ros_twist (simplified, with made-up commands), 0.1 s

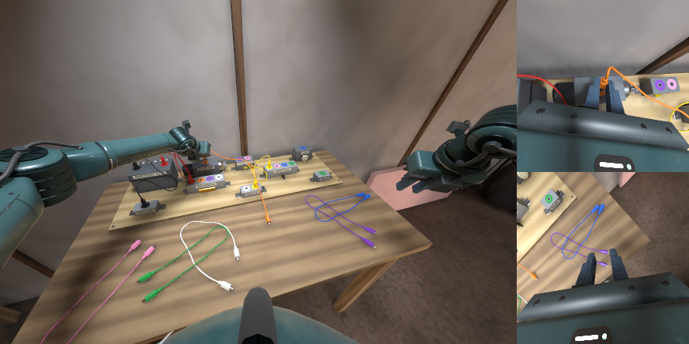R 436 -384 214, 41 -11 -91, -26 -97 0, 26. L 741 237 116, 70 0 -71, -1 -100 0, 12. Base. Head 0 38. Camera 116 0 513, 79 0 -62, 0 -100 0

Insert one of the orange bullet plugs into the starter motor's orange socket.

right_twist: {linear: {x: 0.000, y: 0.000, z: 0.000}, angular: {x: 0.00, y: 0.00, z: 0.00}}
right_gripper: {position: 0.026}
left_twist: {linear: {x: -0.010, y: -0.010, z: -0.030}, angular: {x: 0.00, y: 0.00, z: 0.00}}
left_gripper: {position: 0.000}
cmd_vel: {linear: {x: 0.000, y: 0.000}, angular: {z: 0.00}}
head: {pan: 0.00, tilt: 0.00}
